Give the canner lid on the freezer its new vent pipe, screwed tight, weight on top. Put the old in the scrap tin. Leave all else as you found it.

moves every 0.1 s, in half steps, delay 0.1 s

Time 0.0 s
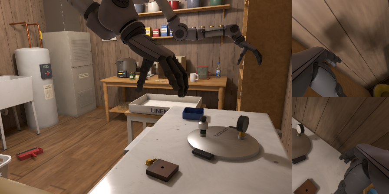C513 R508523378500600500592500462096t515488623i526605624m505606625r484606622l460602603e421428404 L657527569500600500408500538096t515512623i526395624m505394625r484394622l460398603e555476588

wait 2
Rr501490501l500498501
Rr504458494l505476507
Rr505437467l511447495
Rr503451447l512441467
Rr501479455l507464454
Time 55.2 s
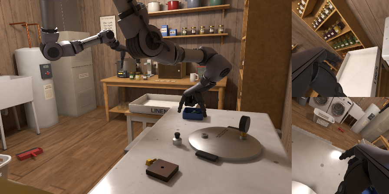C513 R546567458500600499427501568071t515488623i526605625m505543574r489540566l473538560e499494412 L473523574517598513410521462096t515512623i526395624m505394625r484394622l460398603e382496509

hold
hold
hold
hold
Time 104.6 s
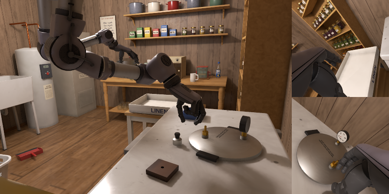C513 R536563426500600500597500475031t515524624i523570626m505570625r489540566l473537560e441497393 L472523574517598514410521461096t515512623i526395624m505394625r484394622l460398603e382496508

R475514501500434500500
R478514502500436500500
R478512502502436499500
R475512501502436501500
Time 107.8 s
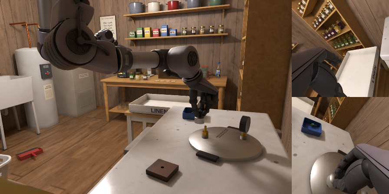C513 R549555424500600501579500561011t515532624i521558626m505558625r488541557l473538553e463495366 L472523574517598514410521461096t515512623i526395624m505394625r484394622l460398603e382496508

R508502500
hold
Rr500501499l500501499
R500500500
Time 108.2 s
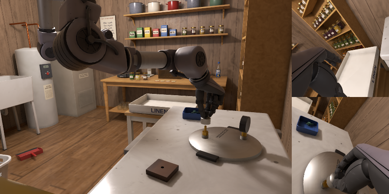C513 R551556423500600501579500561011t515532624i521558626m505558625r488542556l472539551e464496366 L472523574517598514410521461096t515512623i526395624m505394625r484394622l460398603e382496508

R498508501505500494500
R498514501508500491500
R498516499507500494500
R500514500
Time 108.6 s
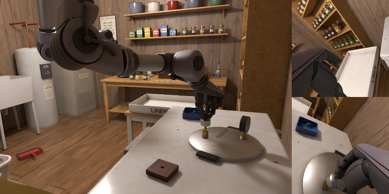C513 R551558423504600504579494561011t515532624i521558626m505558625r488543556l472540551e462495366 L472523574517598514410521461096t515512623i526395624m505394625r484394622l460398603e382496508

R500514500
R500514500
R500512500
R500508500
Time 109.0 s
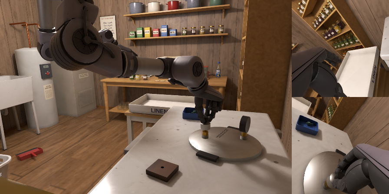C513 R551561423504600505579494561011t515532624i521558626m505558625r488543556l472540551e462496367 L472523574517598514410521461096t515512623i526395624m505394625r484394622l460398603e382496508

R500504500
hold
hold
R500502500500502500500t501505499i500497499m500498499
R500502500500504500500t500499500i500499500m500499500
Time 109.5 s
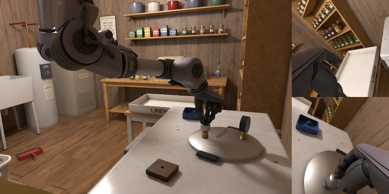C513 R551562423504600505579494561011t515532624i521558626m505558625r488543556l472540551e461496367 L472523574517598514410521461096t515512623i526395624m505394625r484394622l460398603e382496508

Ri500501500m500501500
Ri500501500
Rt500499500i500502500m500502500
Rm500502500
